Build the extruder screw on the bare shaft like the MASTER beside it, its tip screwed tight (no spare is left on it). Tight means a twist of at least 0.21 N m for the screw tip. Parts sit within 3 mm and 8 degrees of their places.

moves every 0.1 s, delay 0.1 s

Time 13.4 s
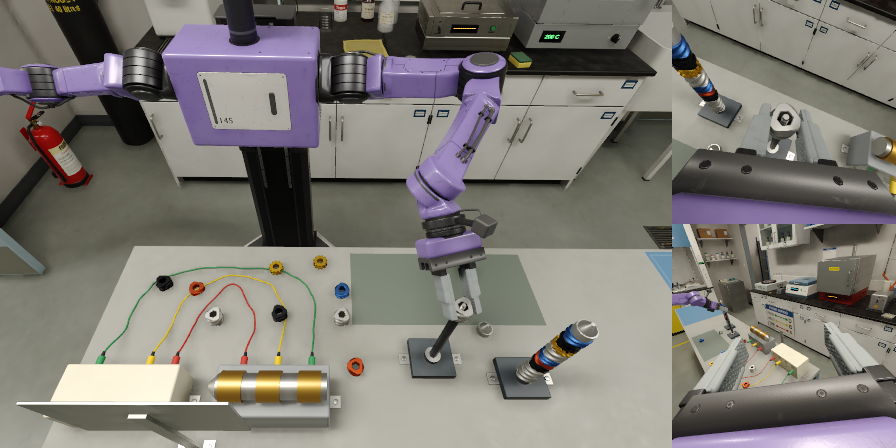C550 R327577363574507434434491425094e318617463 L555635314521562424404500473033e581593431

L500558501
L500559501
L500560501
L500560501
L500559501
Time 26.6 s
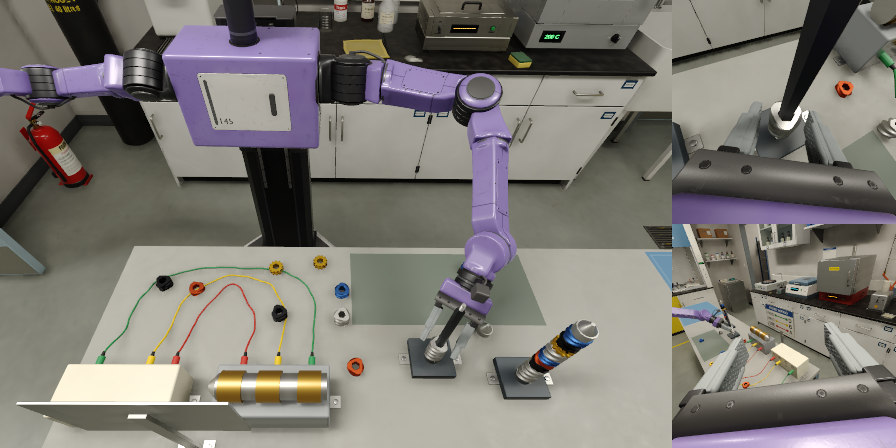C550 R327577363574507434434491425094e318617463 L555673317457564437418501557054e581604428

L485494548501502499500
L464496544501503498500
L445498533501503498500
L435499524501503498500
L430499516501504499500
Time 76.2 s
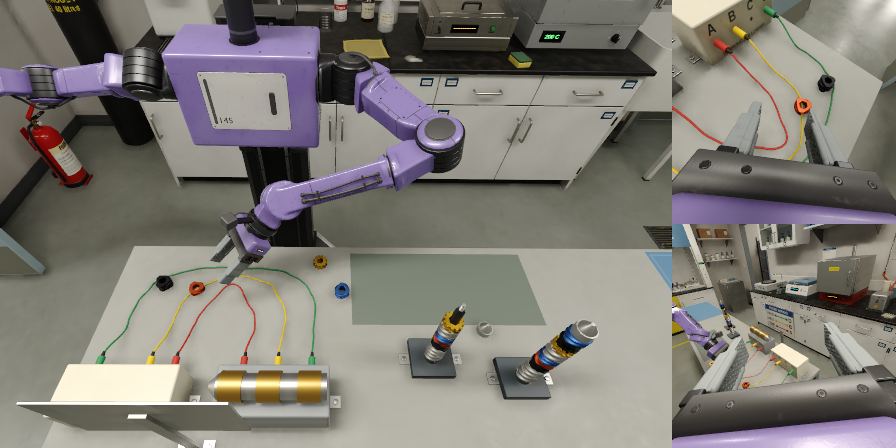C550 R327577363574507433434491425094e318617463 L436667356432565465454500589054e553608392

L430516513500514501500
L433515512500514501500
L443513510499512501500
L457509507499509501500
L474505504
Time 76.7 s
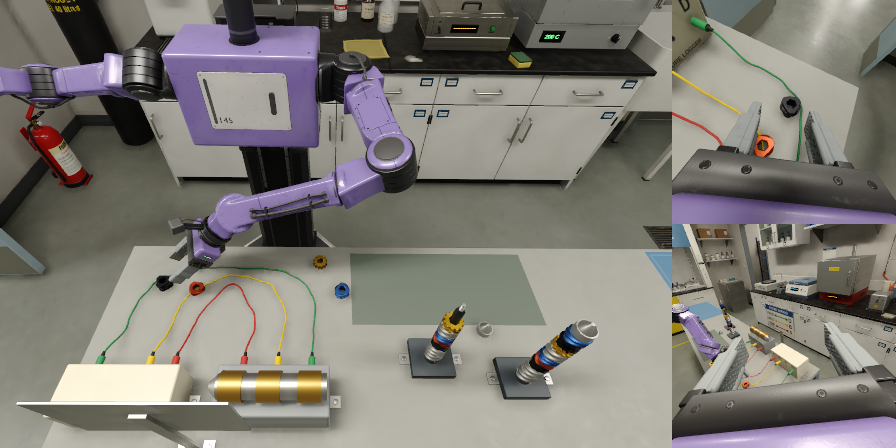C550 R327577363574507433434491425094e318617463 L409673361426564479472500596054e529611382

L488502501
L496501499500501500500
L499500499
hold
hold
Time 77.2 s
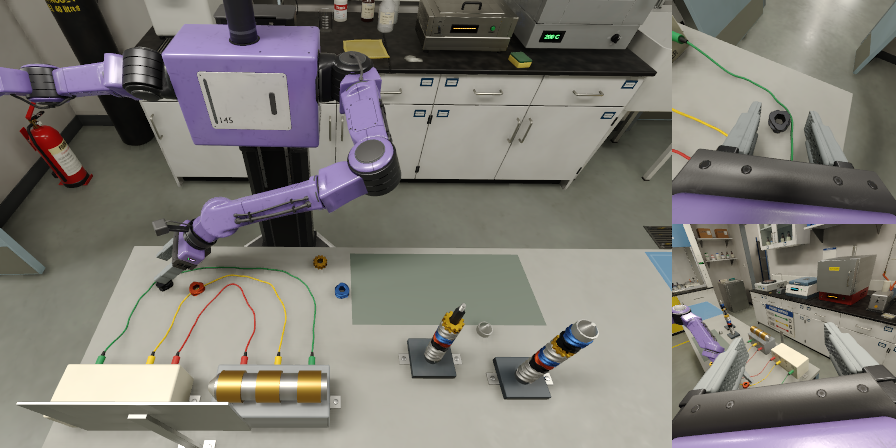C550 R327577363574507434434491425094e318617463 L402675362425564482476500597054e522612381

hold
L498507499
L494514498
L491521498
L490523497
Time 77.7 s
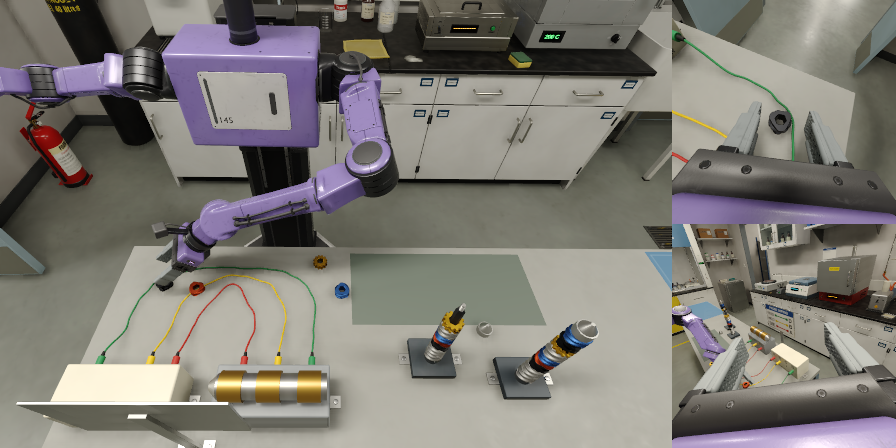C550 R327577363574507434434491425094e318617463 L401677362425564482476500597054e521613381

L491524498
L493522498
L495520499
L496517499
L497512500
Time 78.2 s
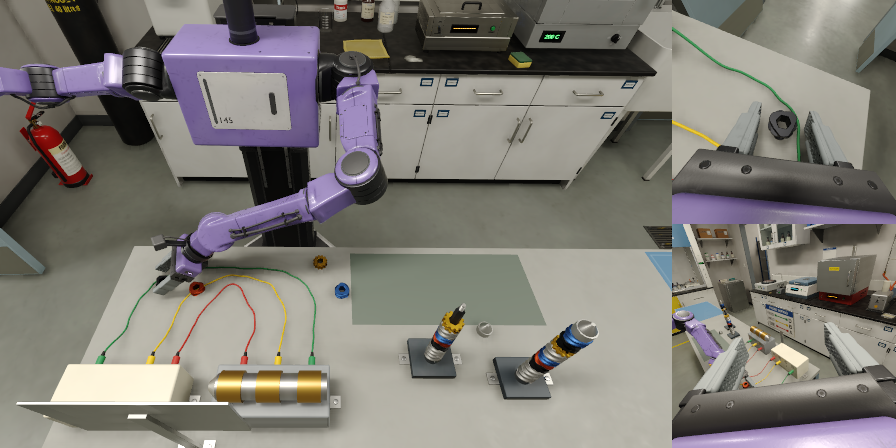C550 R327577363574507434434491425094e318617463 L398686361425564482476500597054e516619381

hold
hold
L501500500500500500460
L501500500500500500460
L501500500500500500463
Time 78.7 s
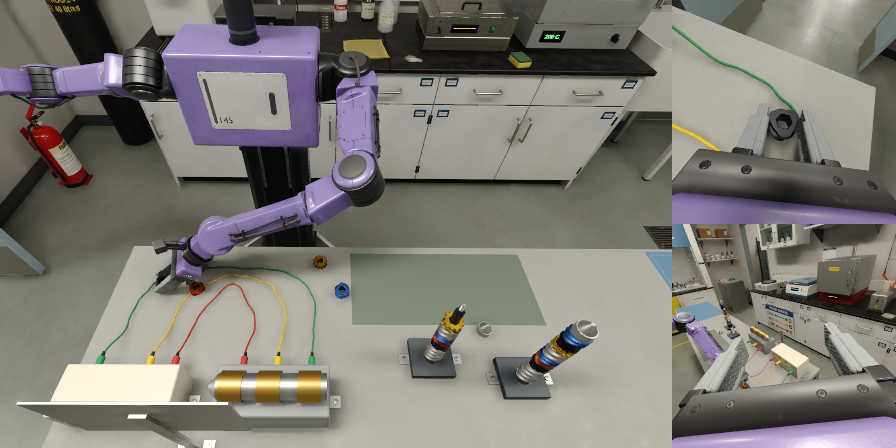C550 R327577363574507434434491425094e318617463 L397688361425564482476500597033e515621382

hold
hold
L500500500
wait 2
L500489500
L503478499
L512465497500498500500
L524459494500496500500
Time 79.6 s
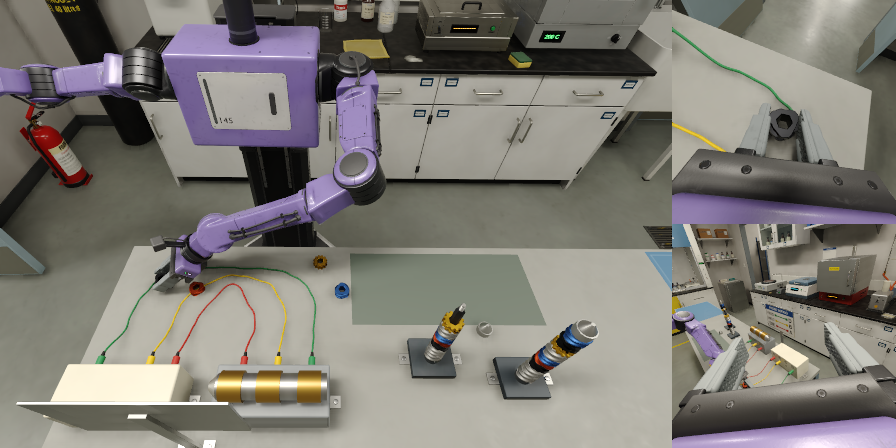C550 R327577363574507434434491425094e318617463 L398685360425564482476500597033e516619381

L540461491500493500500
L553466488500491500500
L562472486500490500500
L566475485500490500500
L567476485500489500500
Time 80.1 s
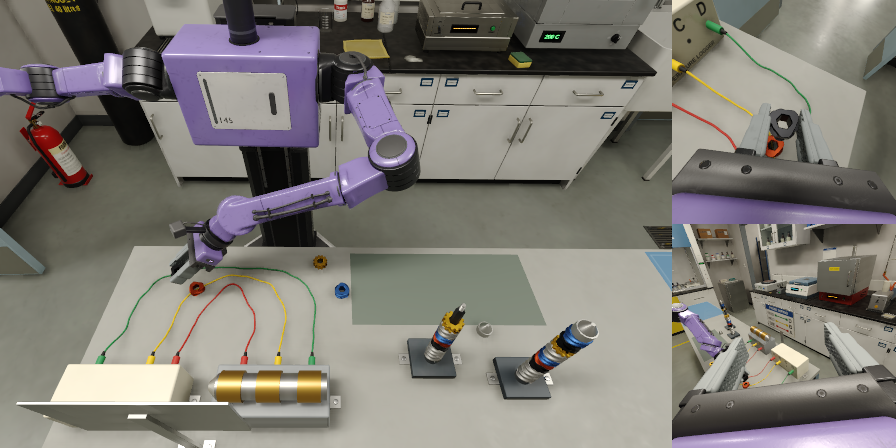C550 R327577363574507434434491425094e318617463 L416671357428564474466500594033e532610383

L568477485501489500500e559485526
L568477485501489500500
L568478485501489500500
L568477485500489499500
L568477485500490499500
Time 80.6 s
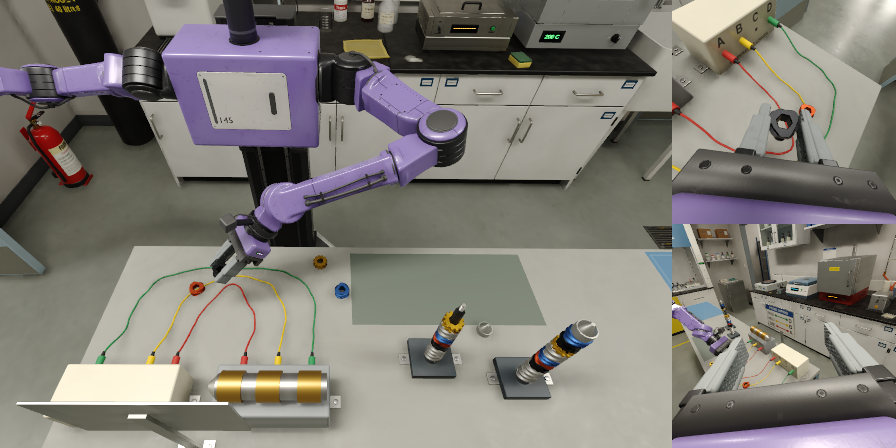C550 R327577363574507434434491425094e318617463 L443661351432564464452499588033e555604393

L568477485500490499500
L568477484500490500500
L568477484500489500500
L568477484500489500500
L568478485500490500500
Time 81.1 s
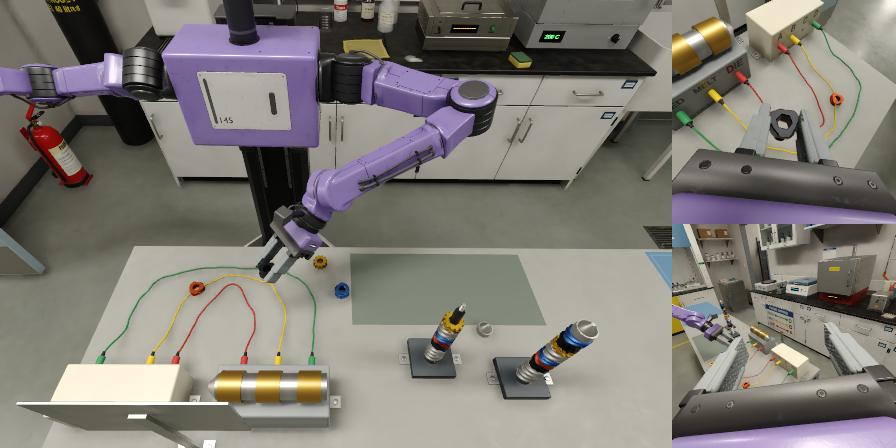C550 R327577363574507434434491425094e318617463 L470652345439564454440500580033e572598411

L569478485500490500500
L569477485500490500500
L569477485500490500500
L569477485500490500500
L569478485500489500500
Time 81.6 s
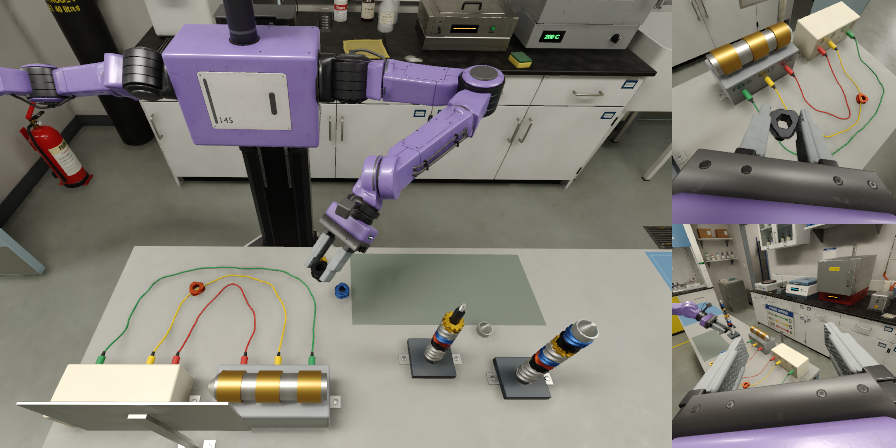C550 R327577363574507434434491425094e318617463 L497643340446565446430500571033e582600430

L569477484500489500500
L569477484500489500500
L570477485500489500500
L570477485500490500500
L569477485500489500500
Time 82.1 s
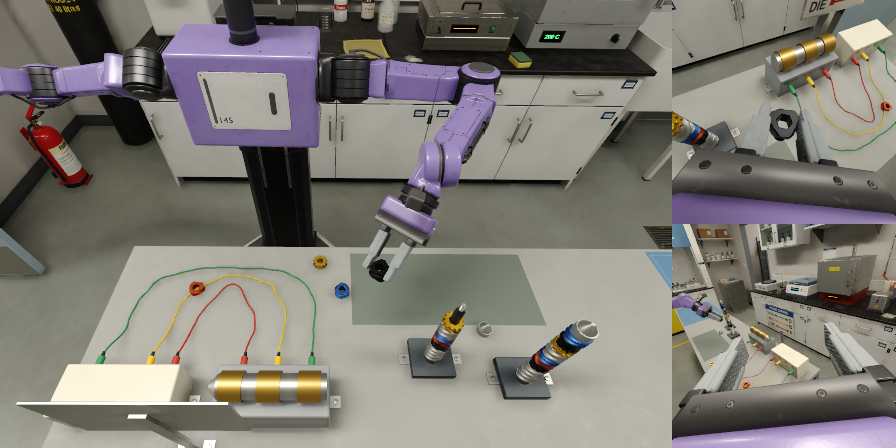C550 R327577363574507434434491425094e318617463 L525634334454564439420500560033e585604443

L568477485500489500500
L568477486499489500500
L565478487499490500500
L556481489499491500500
L543485491500493500500
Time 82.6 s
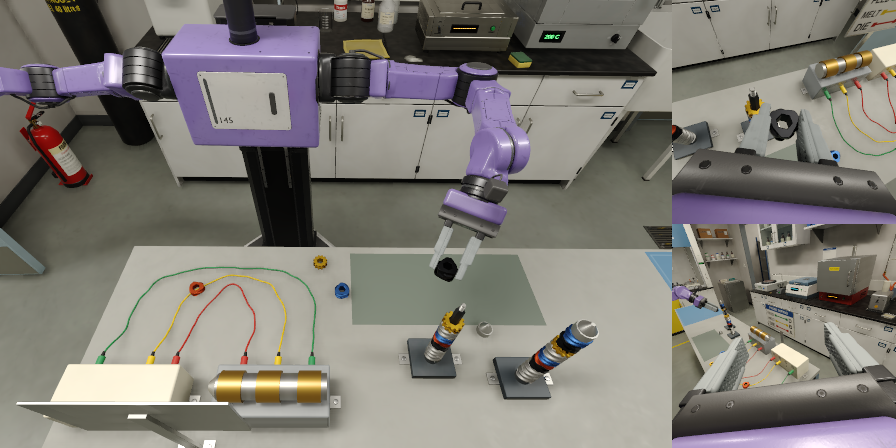C550 R327577363574507434434491425094e318617463 L552625329463564433412500548033e585606448

L526491494
hold
hold
L501499500
hold
hold
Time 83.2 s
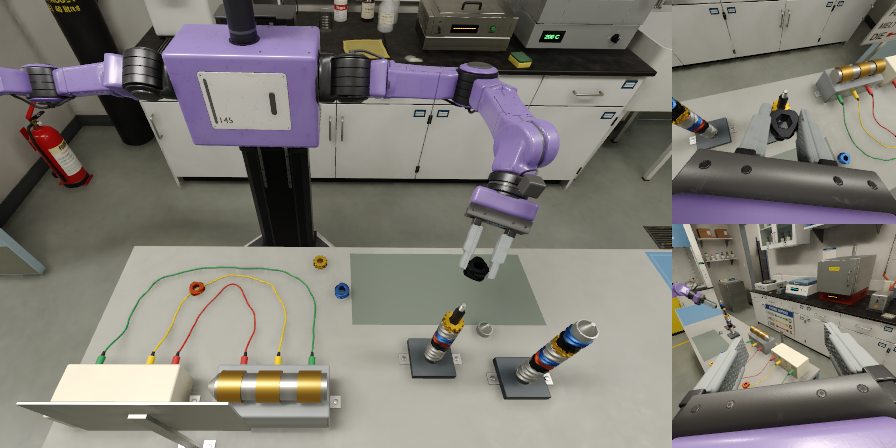C550 R327577363574507434434491425094e318617463 L560622327466564431410500544033e585605447

L496500492
L491500482
L485500471
L482501466499499500500
L484505470
L488511478
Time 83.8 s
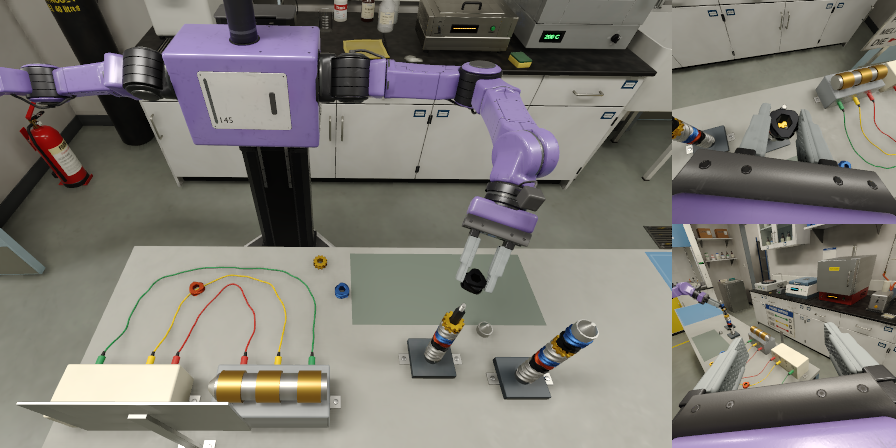C550 R327577363574507433434491425094e318617463 L557623320466564431410500544033e584601440

L493516488
L497519495
L499521499
L500522500
L500525500
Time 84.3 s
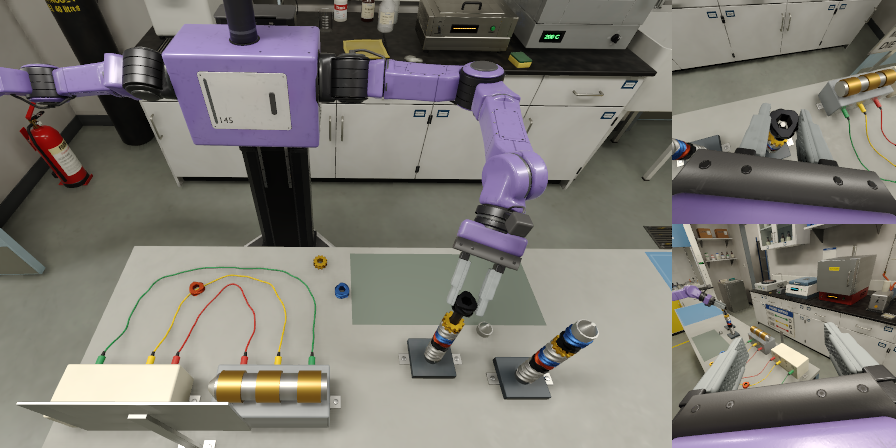C550 R327577363574507434434491425094e318617463 L554629314467564430410500543033e583600435

L500528500
L500525500
L500520500500500500520
hold
L500505500
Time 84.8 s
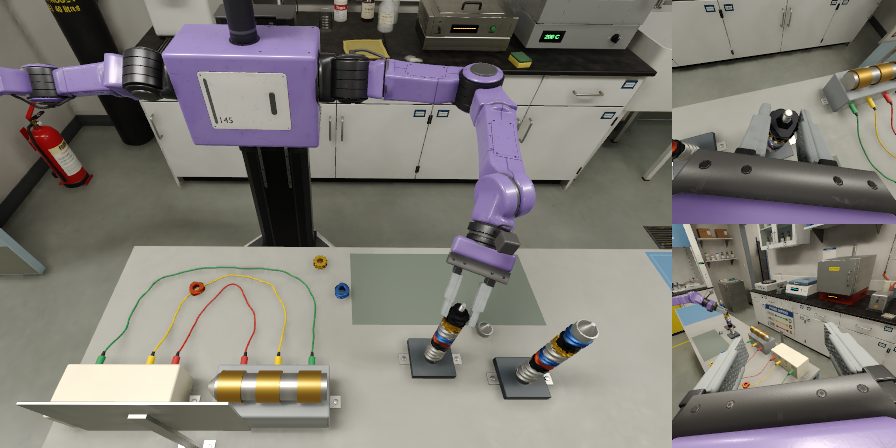C550 R327577363574507434434491425094e318617463 L554639314467564430410500543035e583601436

hold
hold
hold
L505498509
L509496519
L510497532500496500500
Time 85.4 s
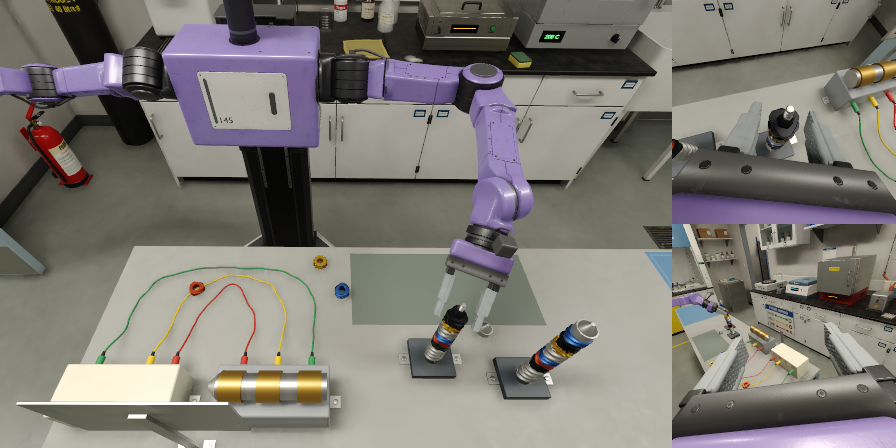C550 R327577363574507434434491425094e318617463 L554640314467564430410500543053e584602436

L506502540500492500500
L495512540501486500500
L484520534501481499500e503512531
L472525528501478499500e502505520
L465528524501477500500
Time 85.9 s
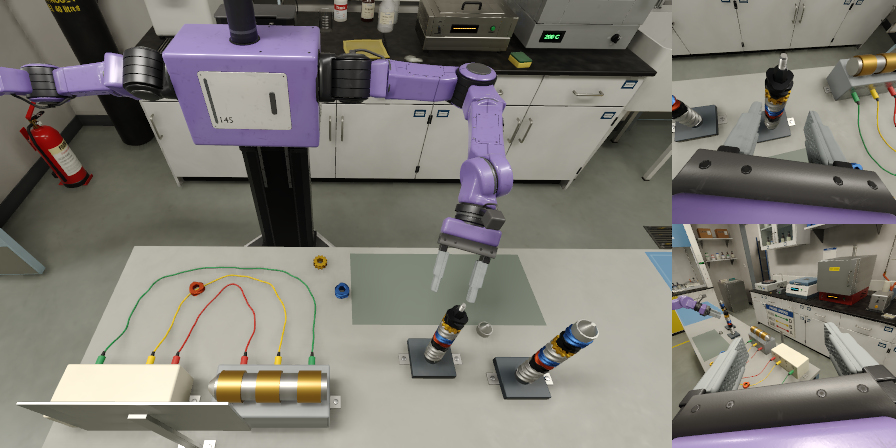C550 R327577363574507434434491425094e318617463 L555642328476564427405500531053e585608450

L460529523501477500500
L457529521500477500500
L455529521500476500500
L454529520499476500500
L455528521499476501500
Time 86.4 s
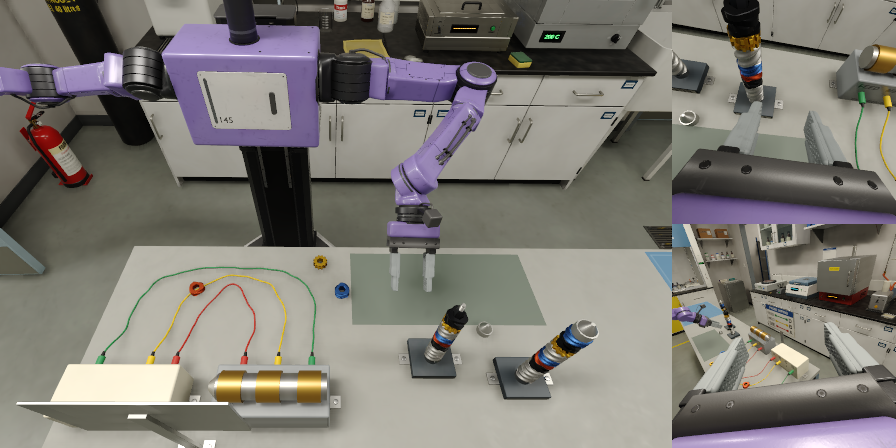C550 R327577363574507434434491425094e318617463 L539654338501566425400501500053e585607448

L456528523499476500500
L457528526500476500500
L457528530500476500500
L457527533500477501500
L459526535500478501500
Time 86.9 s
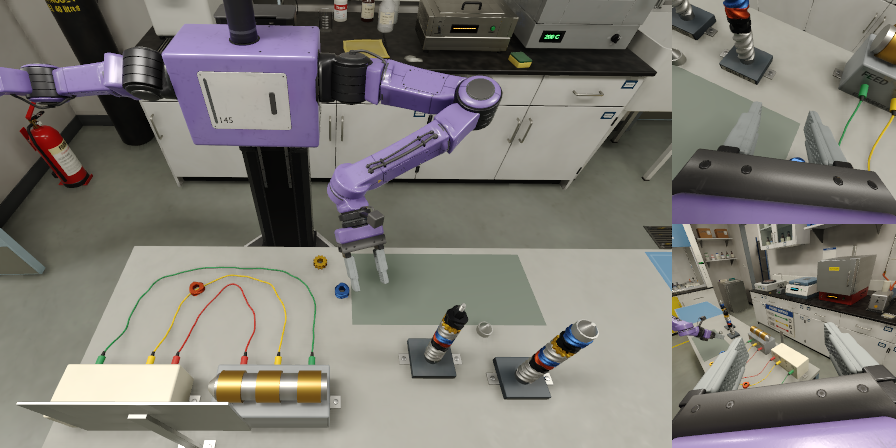C550 R327577363574507433434491425094e318617463 L521666347525566429405501468053e578604421

L465521532499481500500
L473516526500485500500
L484509517500490500500
L492505509
hold
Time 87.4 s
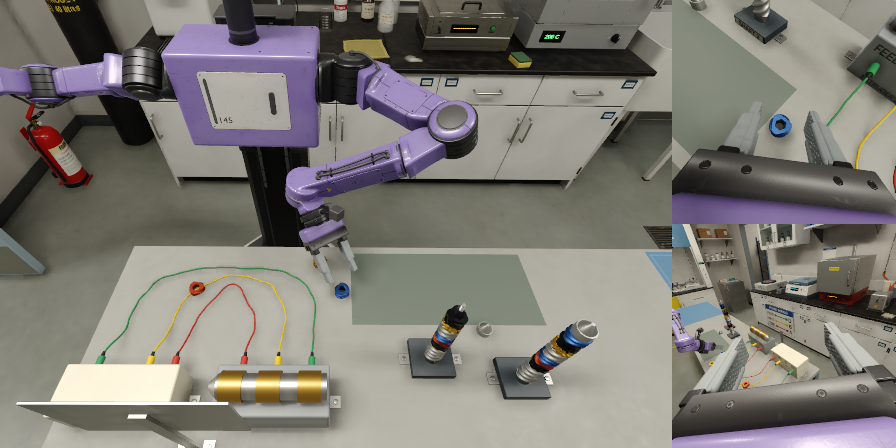C550 R327577363574507433434491425094e318617463 L507674358541565437416500446053e561604398

hold
hold
hold
L502507497
L504514494
L506521492
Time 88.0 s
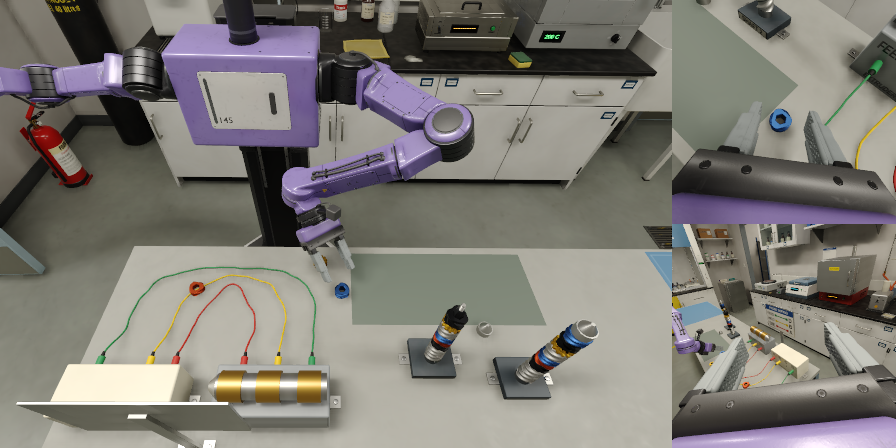C550 R327577363574507434434491425094e318617463 L506675359542566438417500444053e560604397

L506524492
L505524492
L504522494500501500500
L503519495
L503517497
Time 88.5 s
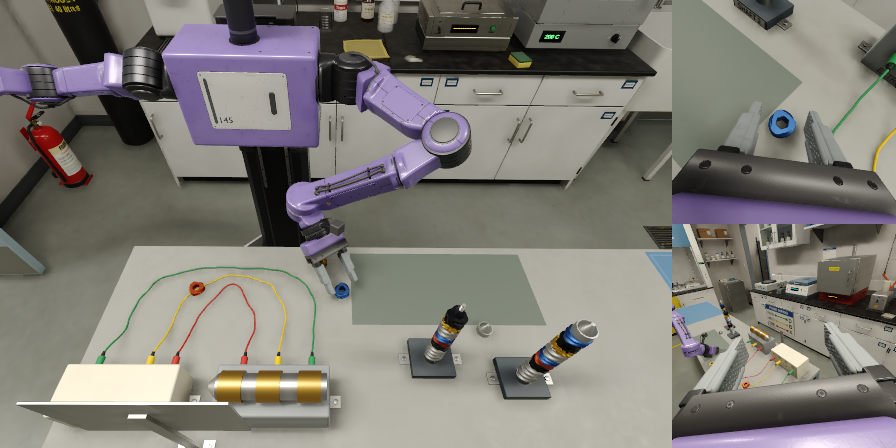C550 R327577363574507434434491425094e318617463 L509684355542566438417500444053e560609397

L502512498
hold
hold
L500500500500500500460
L500500500500500500460
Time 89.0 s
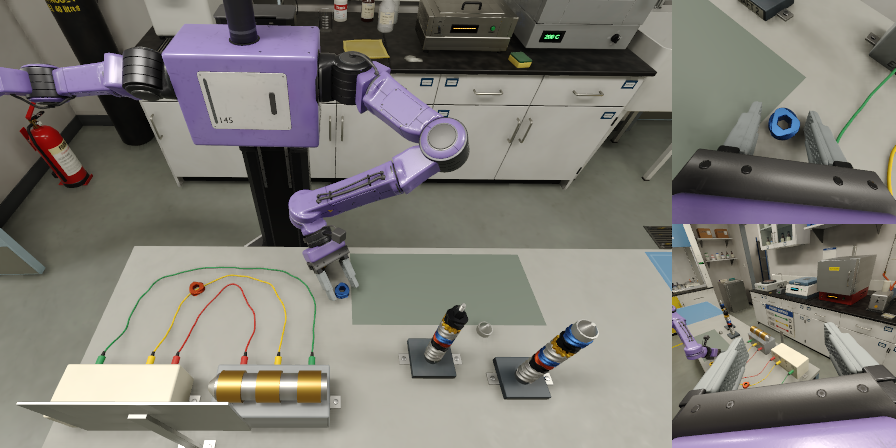C550 R327577363574507434434491425094e318617463 L509688355542566437417500445053e559611397

L500500500500500500461
hold
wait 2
L500489500e504497503
L501478499
L505463496500501500500
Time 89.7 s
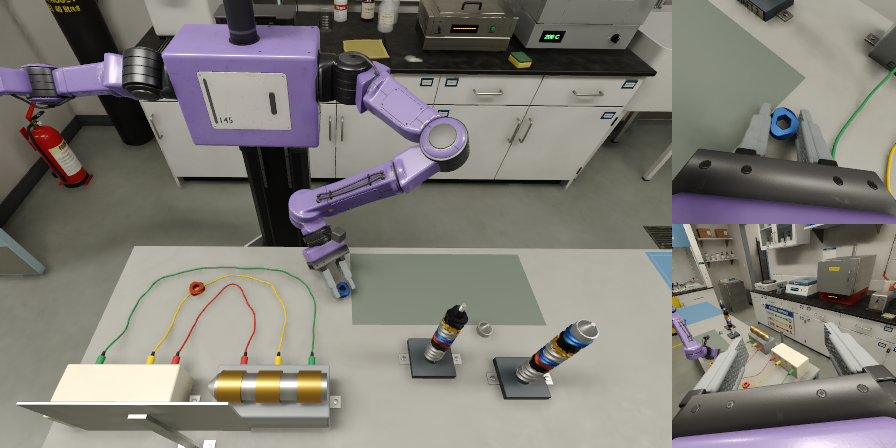C550 R327577363574507434434491425094e318617463 L509687355542566437417500445033e559611397

L511453492500504500500
L521449486500507500500
L531448480500510500500
L537449476500512500500
L540450475500514500500
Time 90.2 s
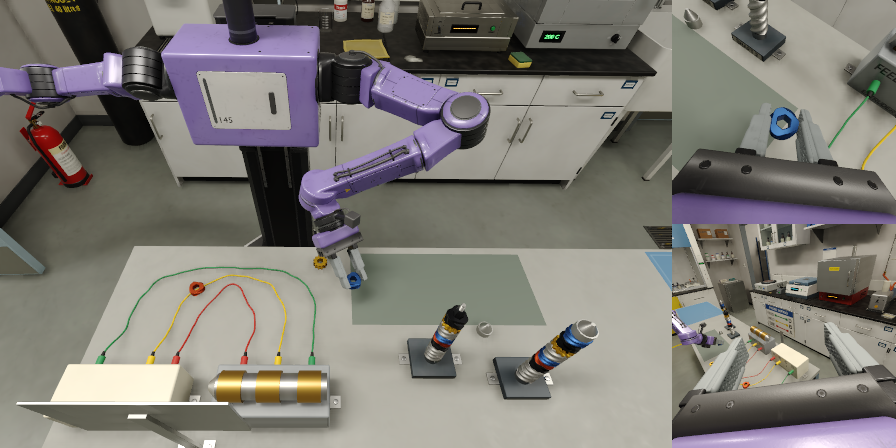C550 R327577363574507434434491425094e318617464 L516669350537566435413501452033e569603407

L540450476499514500500
L541450477499514500500
L541449477499514500500
L541449477499514500500
L541449477499515500500
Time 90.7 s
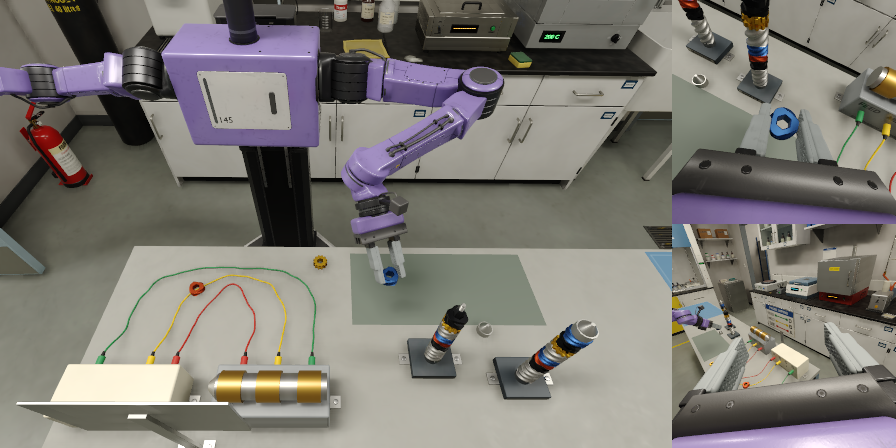C550 R327577363574507434434491425094e318617464 L533649340523566429405501469033e583602432

L542449478499515500500
L541450478499514500500
L539451479499514500500
L533459482499511500500
L525468486499509500500
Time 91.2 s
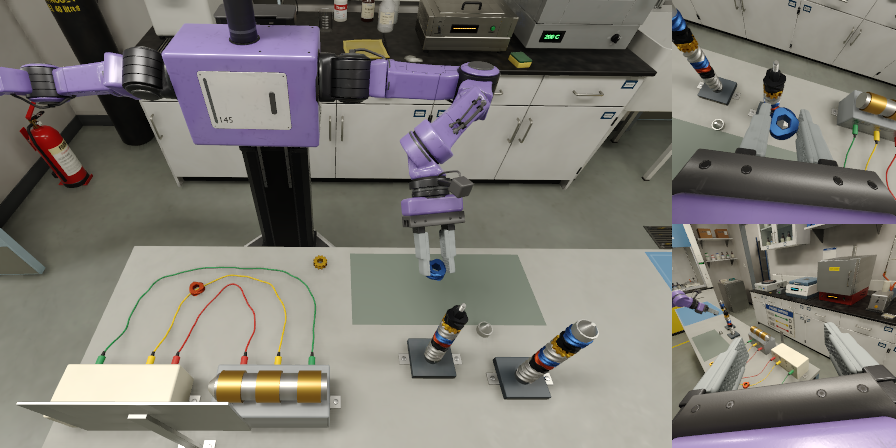C550 R327577363574507434434491425094e318617464 L549629332509566425401500489033e585604445

L516480491
hold
hold
L500499500
hold
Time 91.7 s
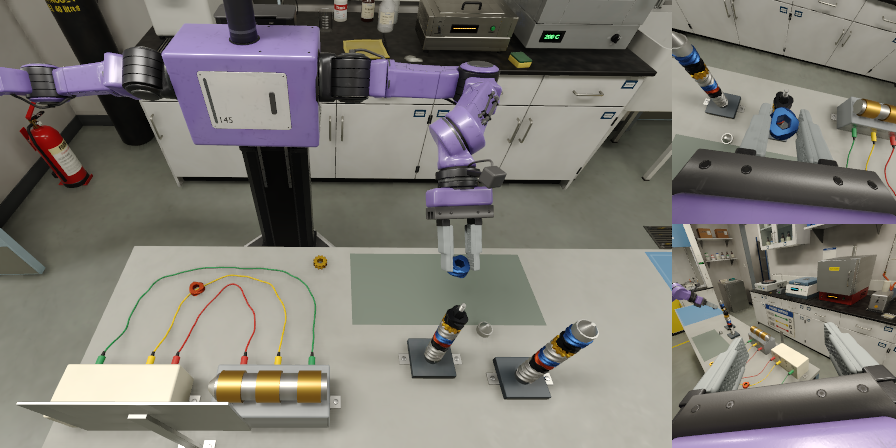C550 R327577363574507434434491425094e318617464 L554623329504565424400500495033e585604446

hold
L500500491
L500500480
L500500468
L500501462500501499500
L500505466
L500511475
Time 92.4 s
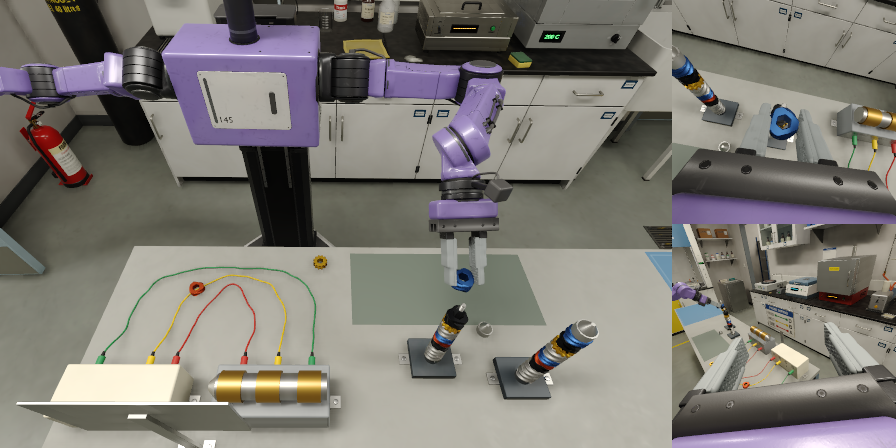C550 R327577363574507433434491425094e318617464 L555623321504566425400500495033e584600439

L501516486
L501518494
L500518498
L500519499
L500518500
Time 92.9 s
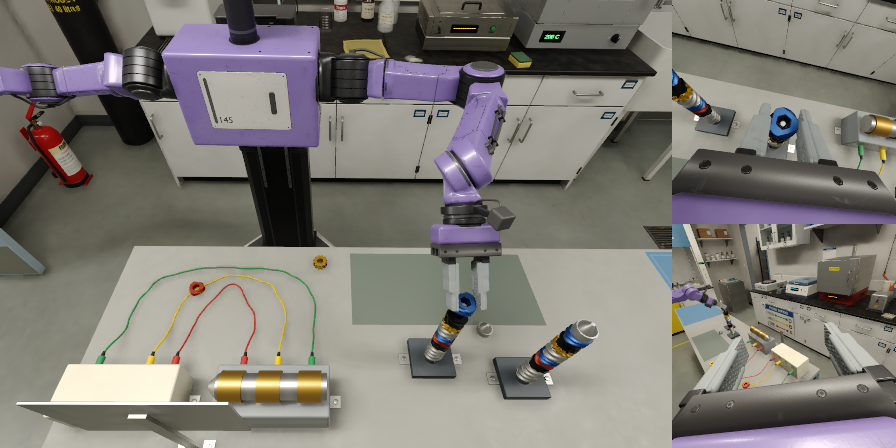C550 R327577363574507434434491425094e318617464 L555628314504566425400501496033e583599434

L500515500500500500521
L500509501
L500505501
hold
hold
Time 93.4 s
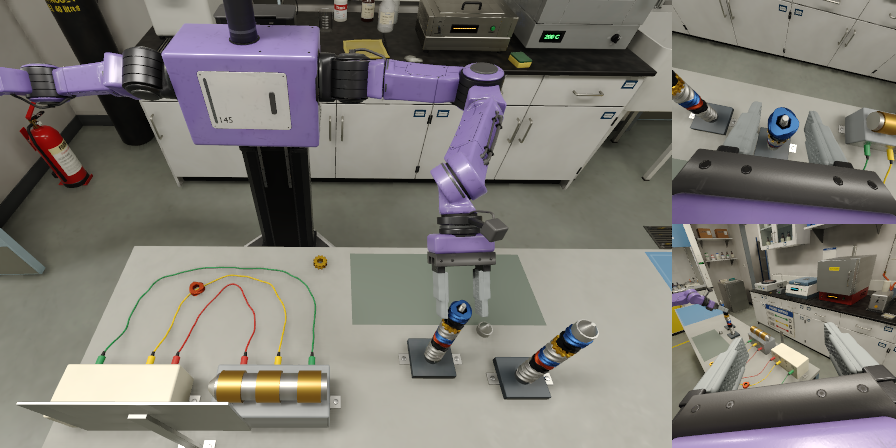C550 R327577363574507434434491425094e318617464 L555634314504566425400501496054e583600434

hold
L500498510
L500496521501499501500
L502498534503497502500
L505504540506494504500
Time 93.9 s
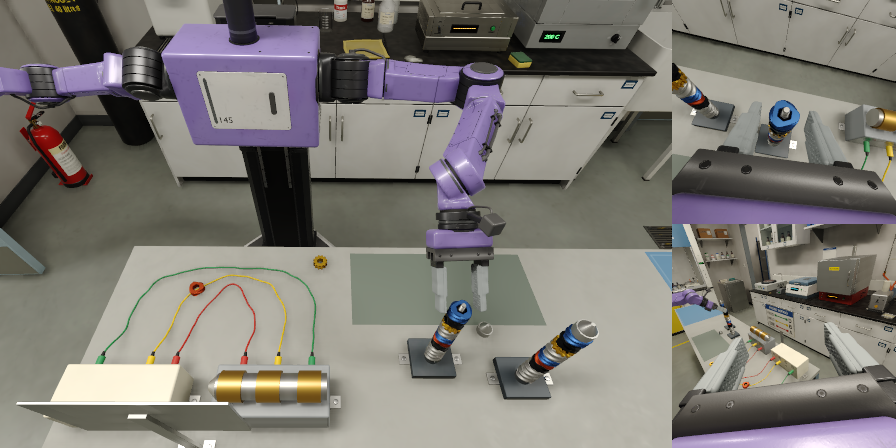C550 R327577363574507434434491425094e318617464 L555634318504566425400501495054e584601436

L510514536509489505500
L514523527512486507500
L518529519515484508500
L520531513516483508500
L522531510516483508500
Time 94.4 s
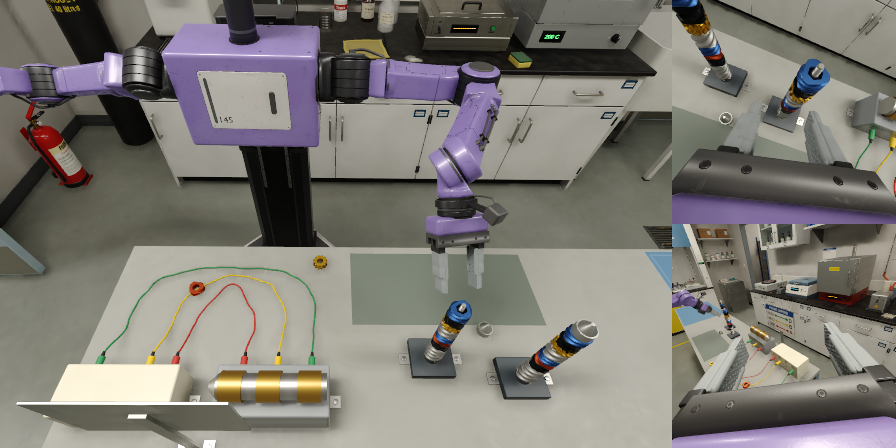C550 R327577363574507434434491425094e318617464 L559640330509576436402494479054e585604443

L524531507515482508500
L525530504515482508500
L526530502515482508500
L525531501515483508500
L525531501515483508500e495498479
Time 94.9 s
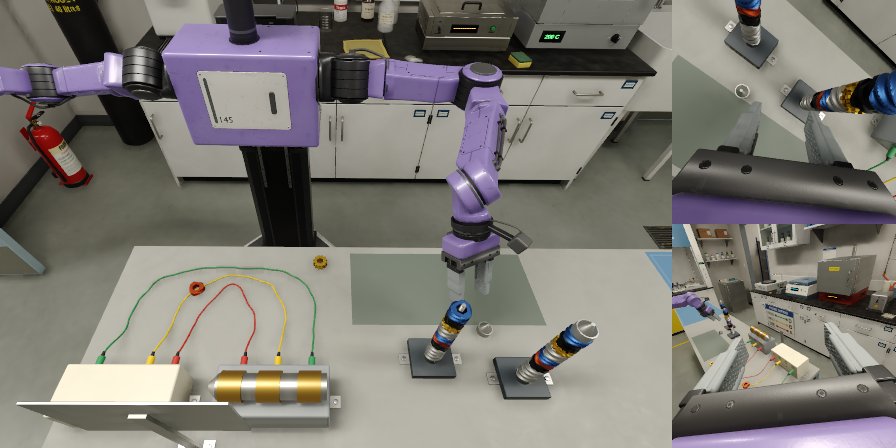C550 R327577363574507433434491425094e318617464 L569653332513589456412490454054e584602438

L524530501515483508500e494501477
L524530500515483508500e492501476
L523530500515483508500e490499473
L523530500515482508500
L523530500515482508500
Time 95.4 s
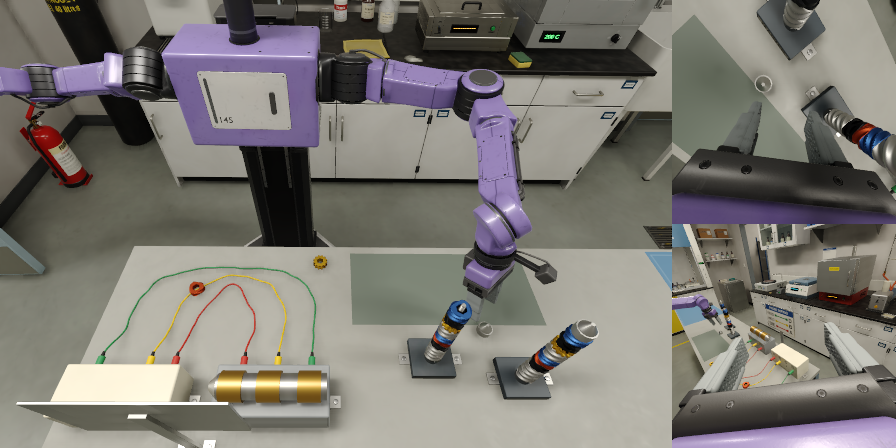C550 R327577363574507433434491425094e318617463 L579665333509597478426492433054e581602429

L523529499514483508500
L521527499513485507500
L518523499511487506500
L512515499508491504500
hold
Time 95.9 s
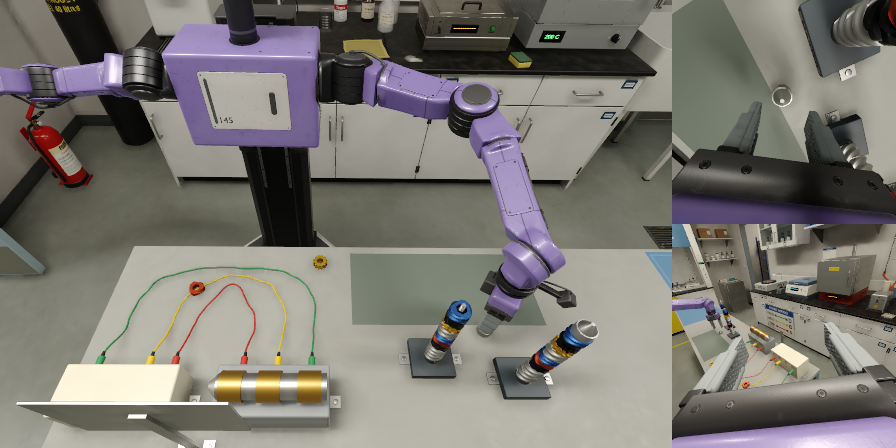C550 R327577363574507433434491425094e318617463 L587676333501600498443499418054e576603416

L502502500
hold
hold
hold
L500507500
L500514500
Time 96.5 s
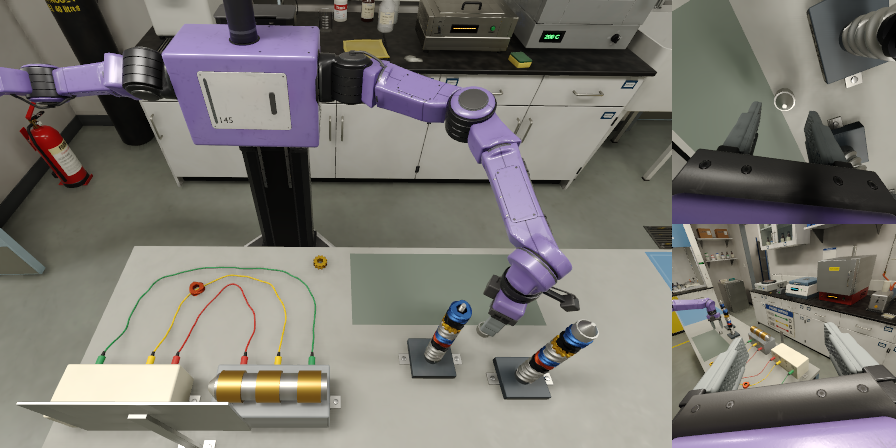C550 R327577363574507434434491425094e318617463 L588677333500600501446500416054e574603413

L500521500
L500524500
L501524500
L501523500
L500520500499500500500
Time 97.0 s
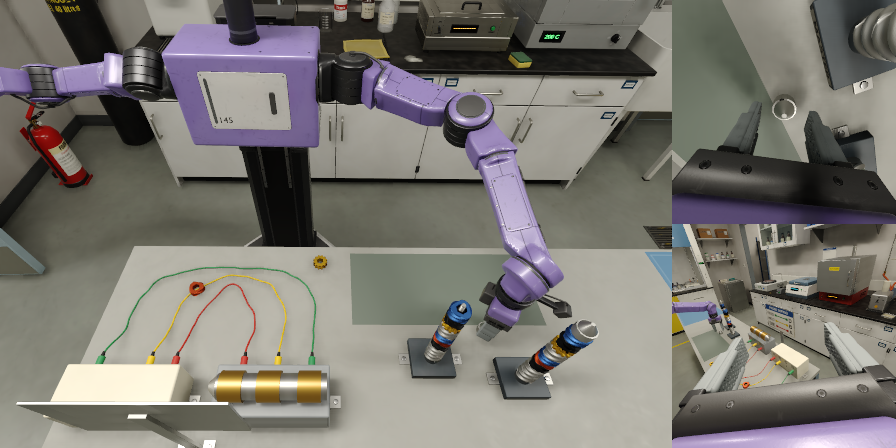C550 R327577363574507434434491425094e318617463 L588685332500600501446500416054e573606411

L500517500
L500511500
hold
L500502500
L500501500500500500460
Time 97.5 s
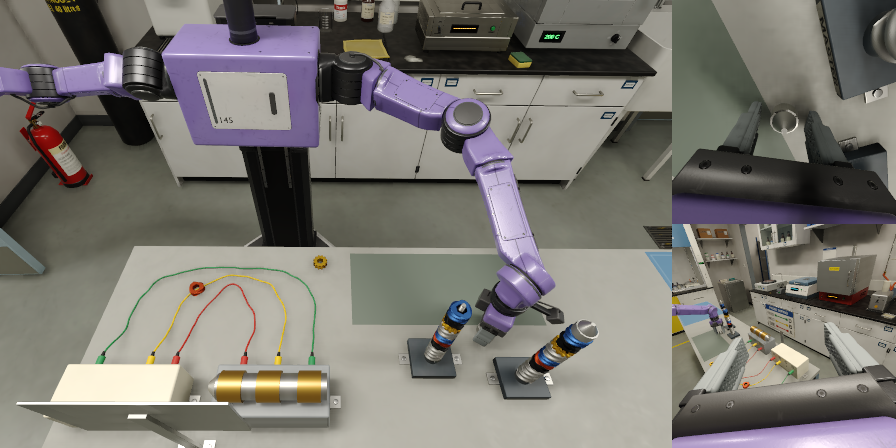C550 R327577363574507434434491425094e318617463 L588691332500600500445500416054e572609410

L500500501500500500460
L500500500500500500466
hold
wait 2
L500490500
L500478500500499500500
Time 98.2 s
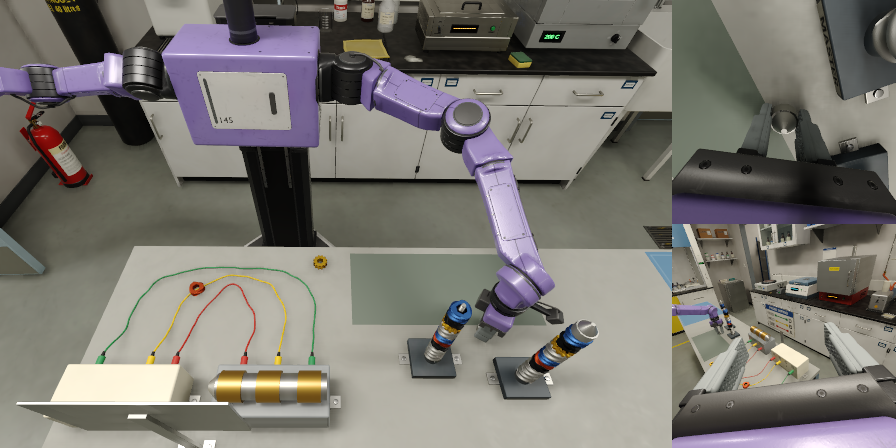C550 R327577363574507434434491425094e318617463 L588691332500600500445500416031e572609410

L498462499500496500500
L494451498500493500500
L490448496500487500500
L487449495500482500500
L484452493500478500500
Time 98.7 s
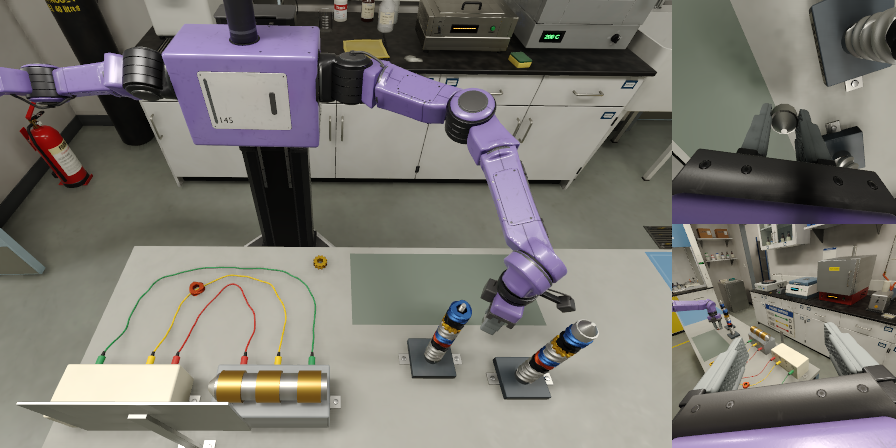C550 R327577363574507434434491425094e318617463 L587677332500600499451500413031e574603413

L483453492501477500500
L482454492500477500500
L482454492500476500500
L482455492500476500500
L482455492500476500500
